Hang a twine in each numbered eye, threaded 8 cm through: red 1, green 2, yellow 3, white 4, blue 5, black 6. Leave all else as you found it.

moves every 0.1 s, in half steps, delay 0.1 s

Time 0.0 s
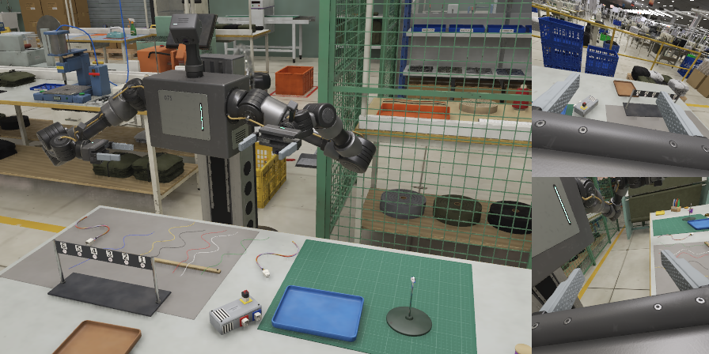C523 R380638633599507488489495401110e295657699 L493608542448507415415496552110e572642624

hold
R500496500 L500496500
R500484500e500484500 L500484500e500484500
R500468500e500468500 L500468500e500468500
R500454500e500456500 L500454500e500454500
R500446503e500452497 L500446503e501446496
R500444500e499450499 L499444501e501444496
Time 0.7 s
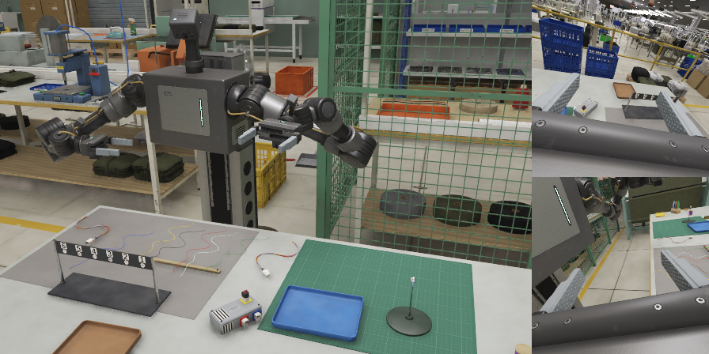C523 R380633633599507489489495401110e295652699 L493603542448507415415496552110e572636624

R500448500e499452499 L500450500e501448499
R500454500e500454500 L500454500e500454500
R500454500e500454500 L500454500e500454500
R500456500e500454500 L500454500e500456500
R500456500e500454500 L500456500e500456500
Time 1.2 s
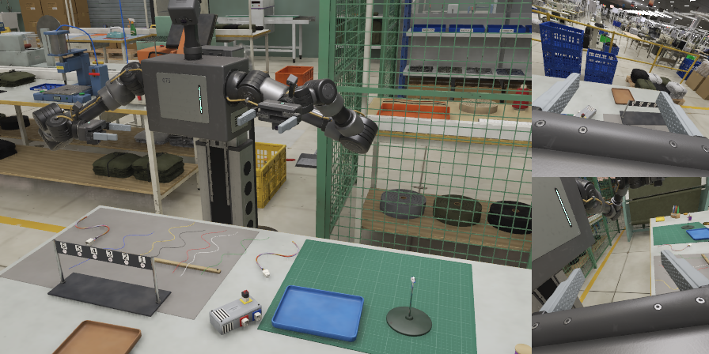C523 R380620633599507489489495401110e294640699 L493590542448507415415496552110e572623623

R500458500e500458500 L500458500e500458500
R500460500e501460501 L500460500e499460501
R500470500e502462504 L500470500e497470506
R500484500e502476504 L500484500e497486506
hold
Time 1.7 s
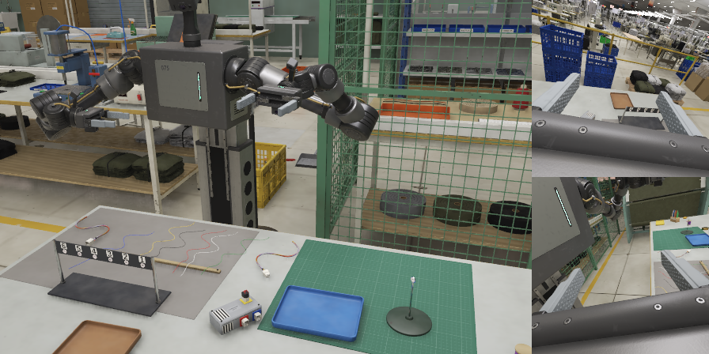C523 R380609633599507489489495401110e295629699 L493579542448507415415496552110e572613623

hold
L500498500
hold
hold
B500500502
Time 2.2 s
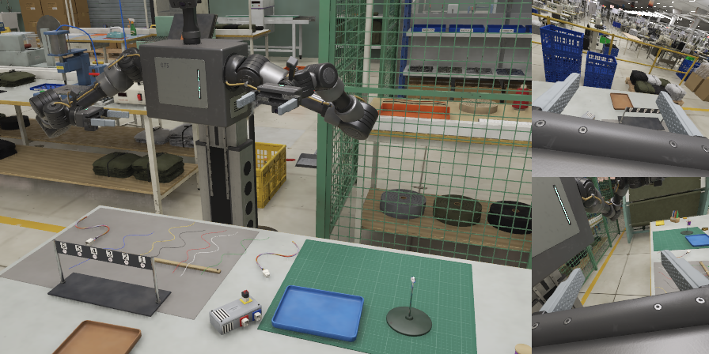C523 R380609633599507489489495401110e295628699 L493579542448507415415496552110e572613624

B500500509
B500500520
B500500532
L504500501 B500500542
B500500552
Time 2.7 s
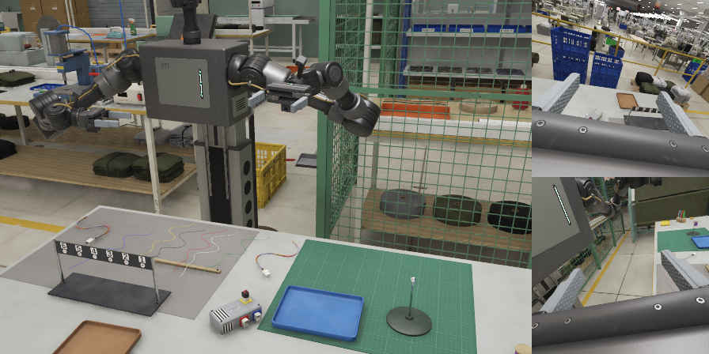C523 R385609629600507495495495400110e295628692 L503579546454507412411496546110e576613631

B500500561
L501498501 B500500568
R503498500 B500500574
L501500501 B500500580
B500500583
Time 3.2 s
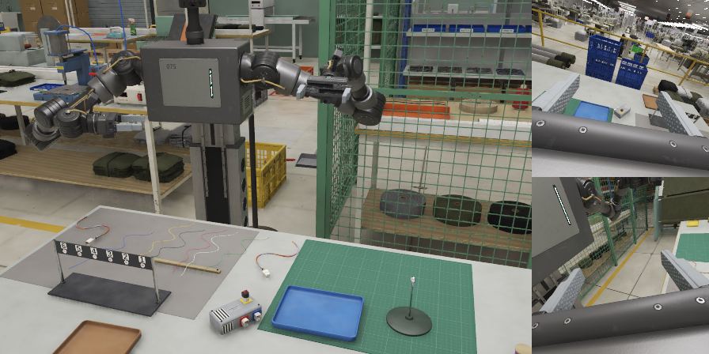C523 R403609618598507518518495402110e301628661 L538579565475507403403496524110e588613662

L501500501 B500500584
R500500500 B500500582
B500500583
B500500578
B500500574
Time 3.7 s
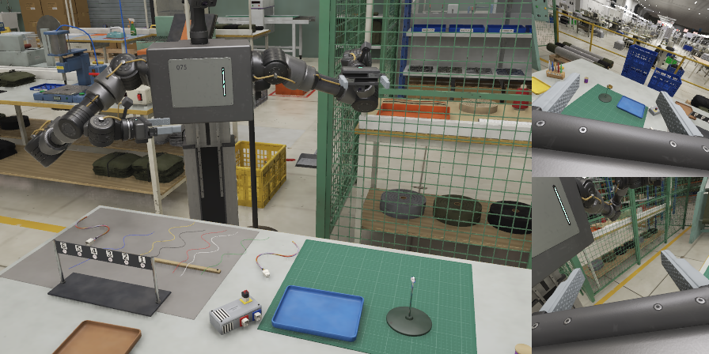C523 R430609611588507546546495412110e319628621 L574579600505507400400496495110e593613707

B500500569
B500500561
R497500500 B500500552
R497500500 B500500541
L497500497 B500500531
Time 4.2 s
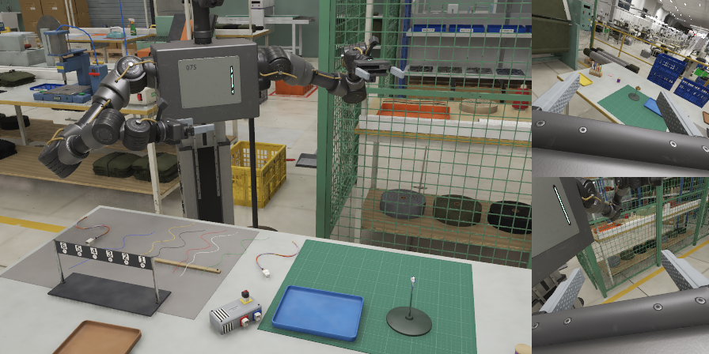C523 R450609611576507564565495424110e341628596 L593579632526507404404496473110e588613743

B500500519
B501500509
R496500499 L498498496 B506500505
B515500509
B527500517
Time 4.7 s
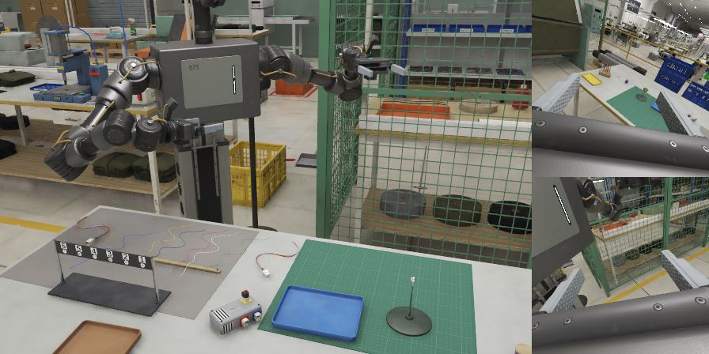C523 R454609611573507568569495428110e348628589 L597579639531507405405496468110e585613752

R505502494 B539501524
L507504496 B550501531
L506504497 B558502536
B563502539
B567503542
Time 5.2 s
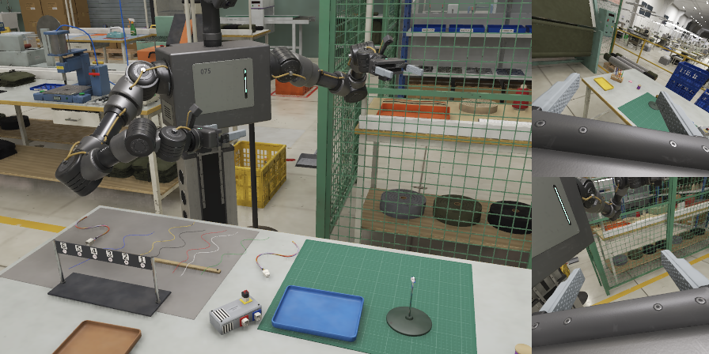C523 R474609591565507575576495435110e367628562 L613579634541507409409496458110e588613745

R501500501 B569503543
B569503543
B568502540
B563502538
B556502536
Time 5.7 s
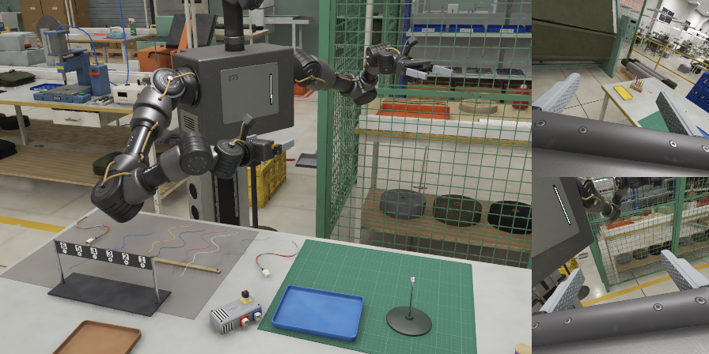C523 R506609566553507584585495447110e405628521 L637579628554507416416496446110e595613736

B548502531
B539501524
R497498503 B528501516
L496498499 B516500509
L493496502 B506500501
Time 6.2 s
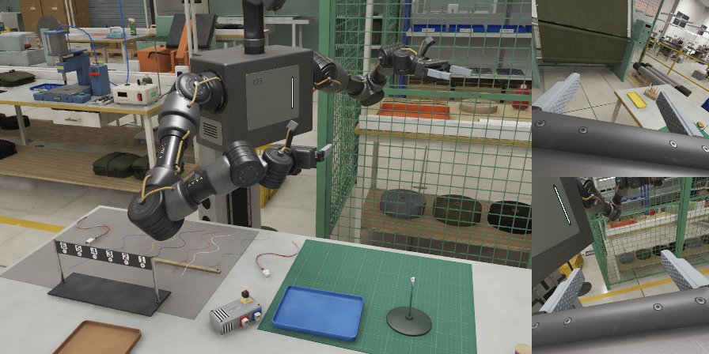C523 R527609553545507589589495455110e433628497 L651580628562507422422496438110e601613731

B501500494
R494498503 B501500486
B502500478
L503502494 B504500469
B505500462
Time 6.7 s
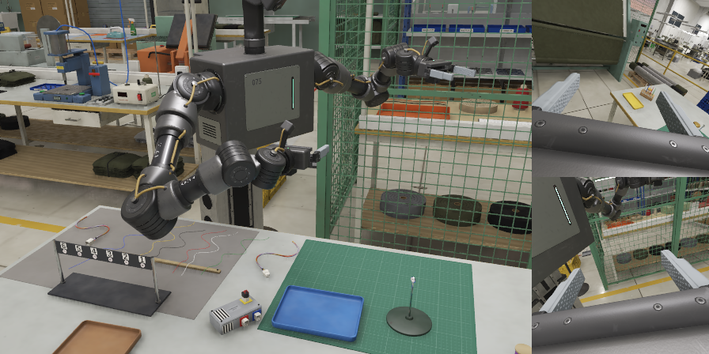C523 R523609551549507587587495451110e430628497 L651579620558507419419496442110e605613725

L498498496 B506500454
R497500500 B506500448
B507500440
R499500499 B509500434
B510500429
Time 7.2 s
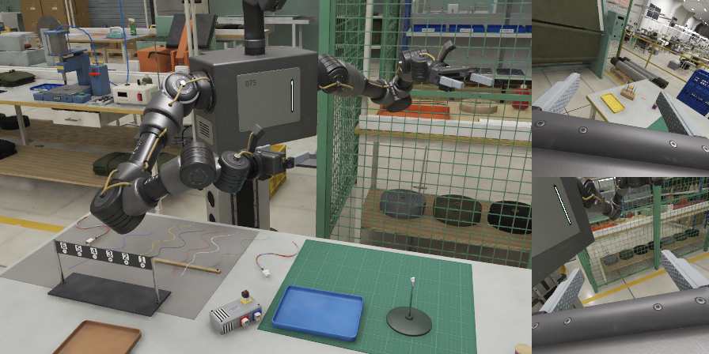C523 R510609542564507577577495436110e410628506 L648579586543507410410496457110e621612701

B510500425
L499500499 B510500420
B510499416
B511499413
B511499413
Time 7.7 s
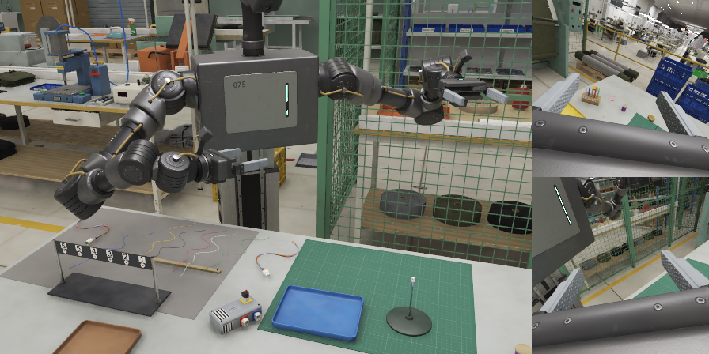C523 R486609534583507556556495417110e381628526 L631579538516507402401496484110e637612657

R499500499 L499500499 B512499412
B512499411
B512499411
R499500501 B511499411
B511499415
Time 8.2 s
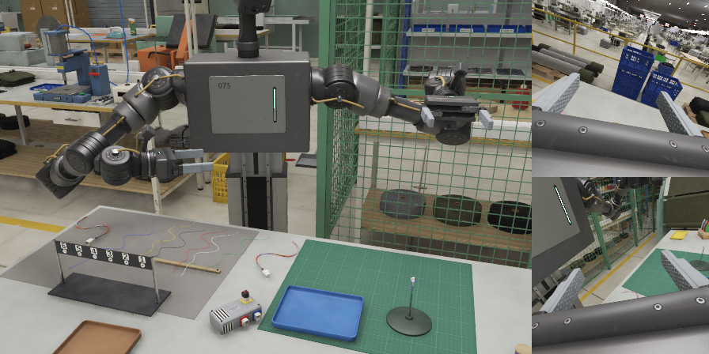C523 R458609532596507527528495404110e355628558 L597579491485507401401496515110e640612602

B511499418
B510499420
B509499426
B509499431
B509499436
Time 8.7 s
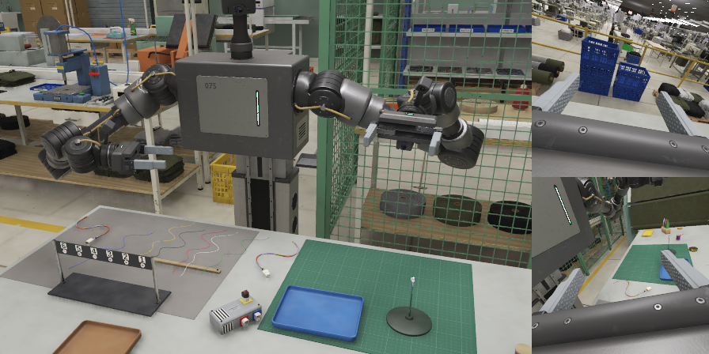C523 R434609539600507499500495400110e342628593 L556579460458507410409496542110e627612555

B508500442
R501500499 L501500501 B507500450
B505500457
B504500463
B504500471
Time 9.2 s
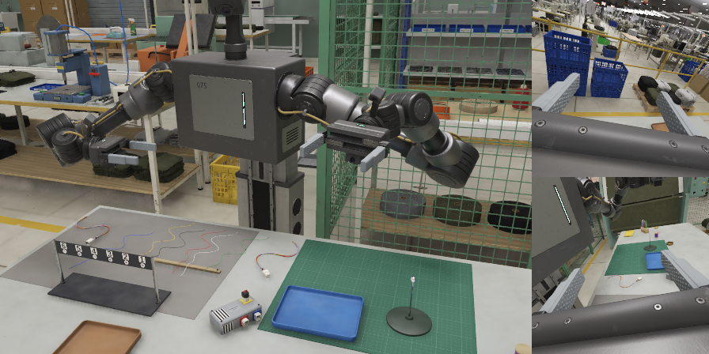C523 R419609547598507481481495402110e339628618 L524579447441507419419496558110e611612524

L503498500 B503500480
R501500499 L503500500 B502500488
L504500501
hold
hold
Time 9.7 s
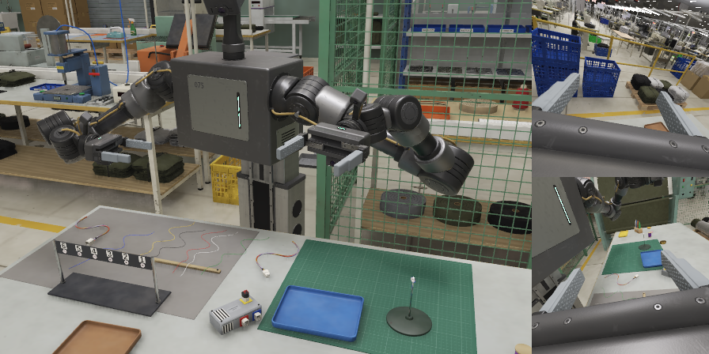C523 R415609549597507476476495403110e339628627 L515579444437507422422496563110e604613515

hold
L499500499
hold
hold
hold
Le493510493
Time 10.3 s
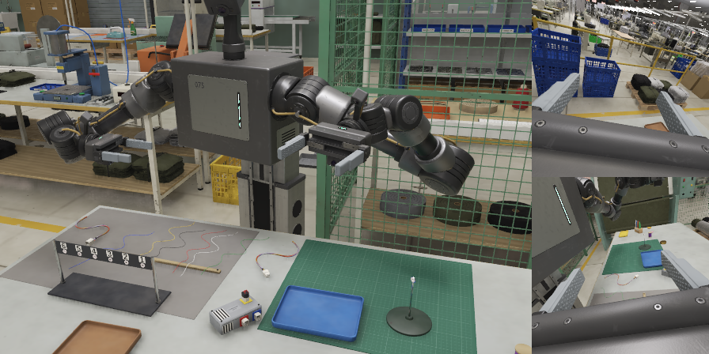C523 R415609549597507476476495403110e339628626 L515579444437507422422496563110e604613515

Le481522485
Le471532478
Le468532475
Le467532474
Le465528473
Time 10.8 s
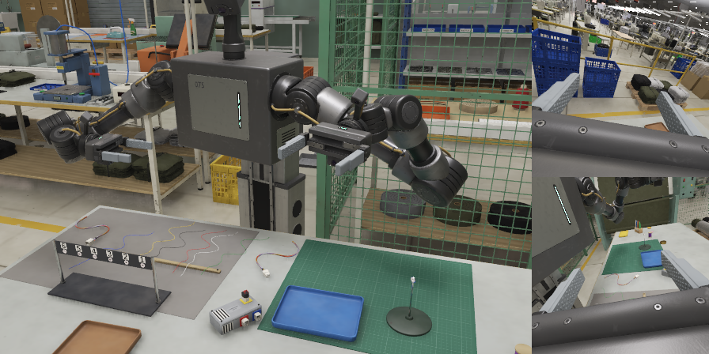C523 R415609549597507476476495403110e339628626 L515579444437507422422496563110e599618512

Le462528470
Le461526469
Le458524469
R501504499501502501460 L490504499504500498460
R504510496507506504460 L473514497508500497460
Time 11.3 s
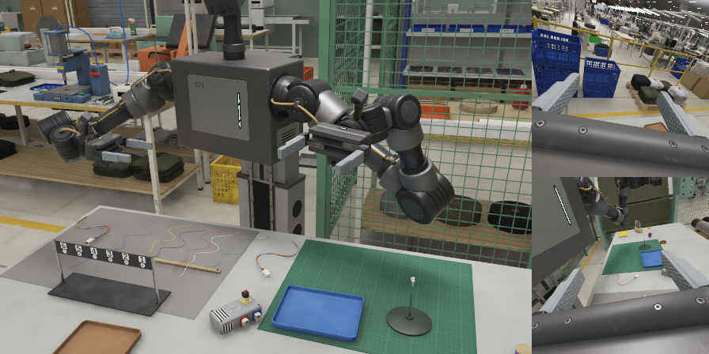C523 R415609549597507476476495403110e339628626 L515579444437507422422496563110e590625504

R507518493514512505460 L453526491514500494460
R510526490520516508460 L435534491518500492500
R508528488520518508460 L430536489521500492460
R507524490517516508460 L439532492520500494464
R505522491516514507470 L449528493517500494500
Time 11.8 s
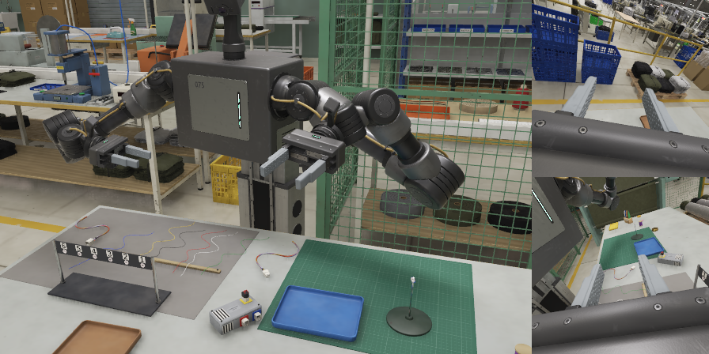C523 R417614547593516466465506407043e339628627 L502586442438521424422492562059e591612497

R507520493514512508500 L453526494514500494500e501418470
R507520493514512508500 L453526494515500495500e483440462
R507518493513512507500 L455526493515500495500e461468454
R505518491514512505500 L453526494515500495500e438496447
R505520491514512505500 L453526494514500494500e423514444
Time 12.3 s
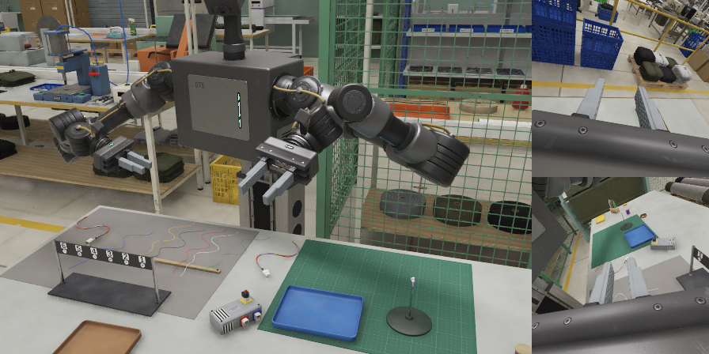C523 R419619545587526459455515412020e339628627 L490593440440534427421487560044e588595488

R507522493516514507500 L446528496517500494500e419510443
R510528490519516509500 L433536498521500492500e419478446
R511534488524520512500 L422544504527500489500e421446447
R511538488527522512500 L420548509529500489500e425434454
R510540487529524513500 L421550516531500488500e420434460
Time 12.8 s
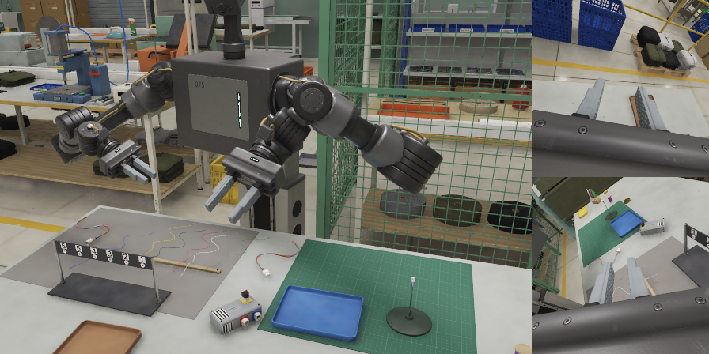C523 R421626542579540453441525423020e339627622 L474602440443550435420482557044e569592474

R512540487529524513500 L423552526534500488500e416442464
R512538487529526513500 L427552533534500488500
R514538488529526513500e500470436 L430554542535500486500
R511538488529524513500e497454434 L433550547534500488500e416458481
R510540490529524513500e498444429 L436548556534500488500e419462487
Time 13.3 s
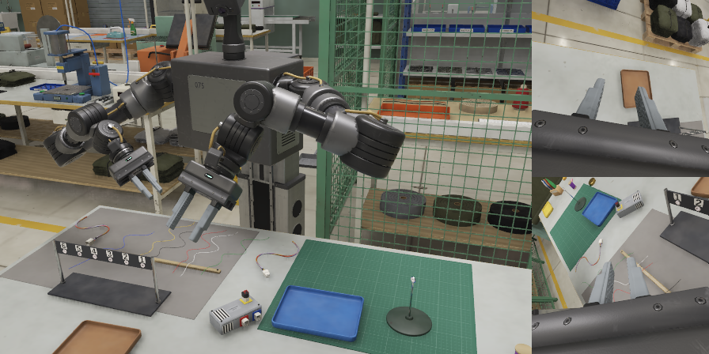C523 R424636539563560450423535446020e340624609 L455615447449572453417475550044e548580466

R511540491529524513500e504442424 L441550562535500486500e419478490
R511538491529524513500e510440416 L444550568535500486500e416490492
R510538490529524513500e517436415 L445550569535500486500e418498497
R511538491529524513500e523436414 L445548569536500488500
R511536491530524512500e533432416 L445546569536500488500
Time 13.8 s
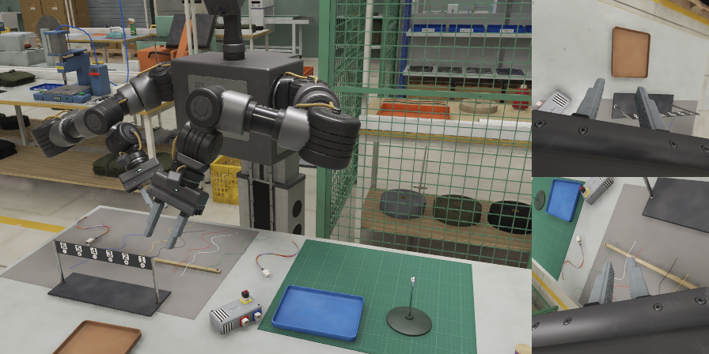C523 R427647536545578456411536472020e342610590 L440628463459588477414471542044e527574463

R511538494530524512500e537436420 L447546568535500486500e425502504
R510538493530526515500e547436418 L448544567534500488500e431488512
R511536494529524513500e550438424 L454536558528500491500e444482507
R511534494529524513500e555444431 L463530548524500492500e455488510
R513536495529524513500e558450436 L476520535517500494500e469492507
